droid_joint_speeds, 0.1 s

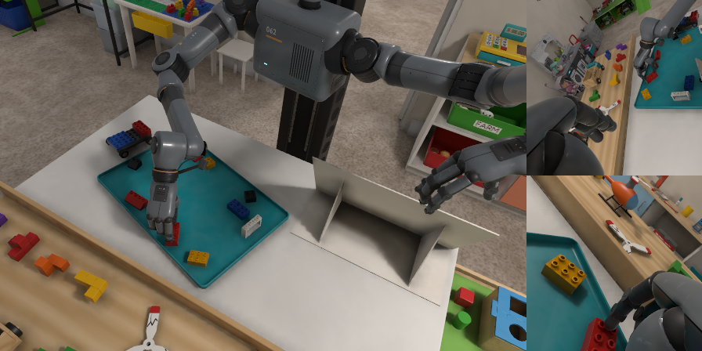R joints 56 28 -62 81 41 -54 36, 669 27 800, 2 2 -100, 87 50 3, 24, tips 16 18 123, 26 73 125, 6 44 75, -13 40 66. L joints 41 99 -7 68 122 -104 -51, 461 560 1162, 0 0 -100, -62 78 0, 96, tips 17 13 122, 29 -106 123, 6 -107 125, -18 -107 121. Torso joints 579. Base. Camera 1008 502 1607, -59 -36 -72, -59 80 8

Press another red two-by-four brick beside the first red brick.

[0.00, 0.01, 0.00, 0.02, -0.01, -0.01, 0.01, 0.91, -0.001, 0.027, -0.005, -0.003, -0.023, -0.004, 0.000, 0.000, -0.020, 0.000, 0.000, -0.020, -0.03, 0.02, 0.01, 0.01, 0.03, 0.01, 0.00, 0.00, 0.000, 0.000, 0.000, 0.000, 0.000, 0.000, 0.000, 0.000, 0.000, 0.000, 0.000, 0.000, 0.000, 0.000, 0.000, 0.00]
